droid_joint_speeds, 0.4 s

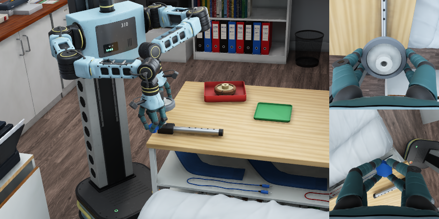R joints 89 23 -87 63 87 -92 -147, 589 -149 926, 0 0 -100, -99 -11 0, 9, tips 19 -12 130, 19 13 130, -19 13 130, -19 -12 130. L joints 98 12 -100 96 -91 86 33, 440 -5 916, 12 10 -99, 64 -77 0, 86, tips 19 51 131, 19 -52 132, -19 -51 132, -19 51 132. Torso joints 656. Base. Camera 1891 -964 1769, -74 49 -45, 58 81 -6

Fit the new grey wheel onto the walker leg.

[0.00, 0.00, 0.00, 0.00, 0.00, 0.00, 0.00, 1.00, 0.000, 0.000, 0.000, 0.000, 0.002, 0.000, 0.000, 0.000, 0.000, 0.003, 0.000, 0.000, -0.02, 0.00, -0.02, 0.00, -0.03, -0.02, 0.01, 0.36, 0.000, 0.000, 0.000, 0.000, 0.000, 0.000, 0.000, 0.000, 0.000, 0.000, 0.000, 0.000, 0.000, 0.000, 0.000, 0.000]
